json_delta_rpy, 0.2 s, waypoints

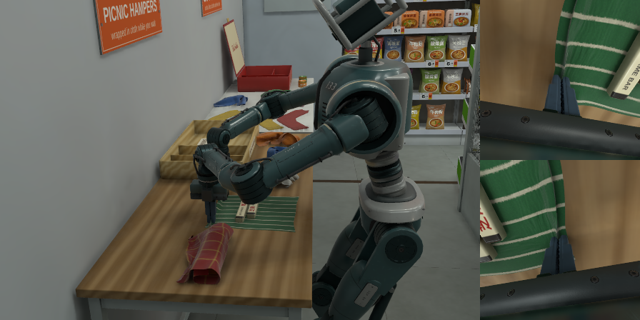R 473 -108 13, 0 1 -100, 100 -1 0, 2. L 478 57 13, 1 0 -100, -100 1 -1, 2. Base. Camera 175 1444 706, 14 -93 -34, -99 -13 -4

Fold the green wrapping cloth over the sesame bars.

{"right": {"position": {"x": -1.3, "y": -0.3, "z": -4.0}, "grip": 0.00}, "left": {"position": {"x": -0.8, "y": 0.6, "z": -4.0}, "rotation": {"roll": 0.1, "pitch": 0.4, "yaw": 0.0}, "grip": 0.01}, "base": {"forward": -0.1, "left": 0.2, "turn_left": 0.0}}
